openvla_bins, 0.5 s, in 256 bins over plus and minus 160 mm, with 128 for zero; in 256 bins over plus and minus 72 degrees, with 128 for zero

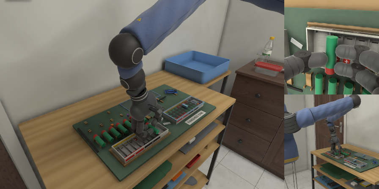R 37 133 698, 25 70 67, -70 61 -38, 10, tips 0 -18 159, 15 15 160, -15 15 160. Base. Camera 520, 1 -87 -50

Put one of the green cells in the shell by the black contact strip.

128 140 135 128 127 128 0 128 128 128 128 128 128 128 128 128 128 128 128
